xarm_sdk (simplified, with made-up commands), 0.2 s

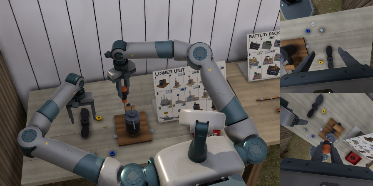R 567 159 1172, 0 0 -100, 39 -92 0, 29. L 590 374 1028, 0 0 -100, 10 100 0, 98. Camera -557 356 2287, 69 -17 -70, -27 -96 -3
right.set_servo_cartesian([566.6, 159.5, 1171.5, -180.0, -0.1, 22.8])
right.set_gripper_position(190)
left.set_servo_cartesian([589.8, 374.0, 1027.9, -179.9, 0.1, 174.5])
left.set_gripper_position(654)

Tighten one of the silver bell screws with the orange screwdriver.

right.set_servo_cartesian([568.0, 159.5, 1171.5, -180.0, 0.0, 58.8])
right.set_gripper_position(1)
left.set_servo_cartesian([589.9, 374.3, 1027.5, -179.9, 0.1, 174.5])
